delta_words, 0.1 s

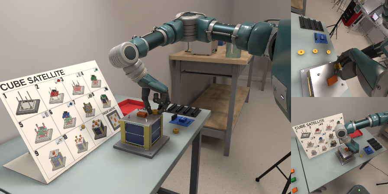R 30 297 757, 0 100 -1, 96 0 26, 16, tips 16 31 124, 24 64 125, 6 62 124, -10 42 56, -22 42 51. Base. Camera 420, 0 31 95, 100 1 0

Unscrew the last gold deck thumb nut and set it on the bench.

R up 1 away 1 cw 11 close 1t500500500i500501501m500501501r500500501l501499501 B500500500
